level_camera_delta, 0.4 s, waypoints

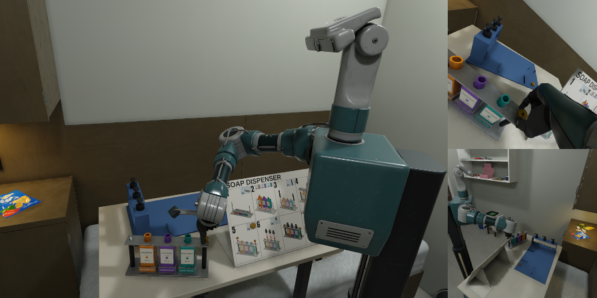R -41 607 765, -1 100 6, -10 -6 99, 6, tips 15 33 123, 16 64 126, 7 45 63, -10 43 56, -22 42 51. Base. Camera 741, 2 36 93, 100 -5 0

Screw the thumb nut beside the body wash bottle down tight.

R501499497499519499494t502511496i502481494m500500500r500500500l501499500 B500500500
